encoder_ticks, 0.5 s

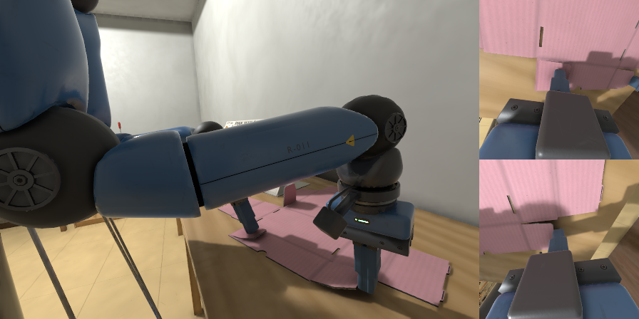R joints 8 0 98 2 -93 -29, 450 -264 24, 9 2 -100, 36 -93 2, 0. L joints -40 -8 103 -1 -75 58, 381 -30 23, 29 -22 -93, 27 -91 30, 0. Torso joints 737. Base. Camera 178 -442 264, 41 90 -18, 90 -42 -7
2143,2045,3168,2066,986,1714,0,1598,1962,3223,2040,1200,2709,0,737,0,0,2048

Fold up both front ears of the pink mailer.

2167,1968,3272,2130,1060,1821,0,1599,1965,3211,2045,1211,2709,0,736,0,0,2048
